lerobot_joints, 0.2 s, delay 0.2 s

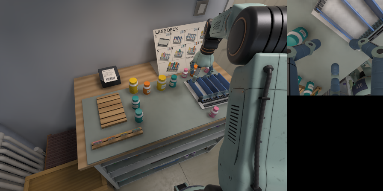R joints 29 31 80 4 62 143, 491 -270 1009, 0 0 -100, -99 -11 0, 62, tips 0 -39 147, 33 19 147, -33 19 146. Torso joints 272. Base. Head -19 50. Camera 46 185 1518, 61 -21 -76, -32 -95 0
{"j1.pos": 28.7, "j2.pos": 30.9, "j3.pos": 80.0, "j4.pos": 4.4, "j5.pos": 62.0, "j6.pos": 142.9, "grip.pos": 43, "thumb_x.pos": 0.0, "thumb_y.pos": -38.9, "thumb_z.pos": 146.5, "index_x.pos": 33.5, "index_y.pos": 19.5, "index_z.pos": 146.9, "middle_x.pos": -33.5, "middle_y.pos": 19.4, "middle_z.pos": 146.4, "t1.pos": 272.3, "forward.pos": 0.0, "left.pos": 0.0, "turn_left.pos": 0.0, "pan.pos": -18.9, "tilt.pos": 49.6}

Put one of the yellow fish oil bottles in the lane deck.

{"j1.pos": 19.3, "j2.pos": 33.0, "j3.pos": 74.3, "j4.pos": 3.3, "j5.pos": 65.2, "j6.pos": 146.9, "grip.pos": 43, "thumb_x.pos": 0.0, "thumb_y.pos": -38.7, "thumb_z.pos": 146.7, "index_x.pos": 32.9, "index_y.pos": 19.1, "index_z.pos": 146.8, "middle_x.pos": -33.0, "middle_y.pos": 19.3, "middle_z.pos": 146.7, "t1.pos": 272.3, "forward.pos": 0.0, "left.pos": -0.1, "turn_left.pos": 0.0, "pan.pos": -18.9, "tilt.pos": 49.6}
